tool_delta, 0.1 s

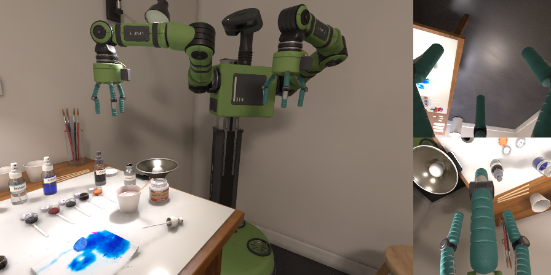R -301 97 713, 2 100 2, -46 3 -89, 71. L 222 49 647, 0 100 0, 97 0 24, 102. Camera 353, 1 23 97, 100 -5 0

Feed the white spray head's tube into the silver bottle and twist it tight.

R540525514501500464494 L500500500
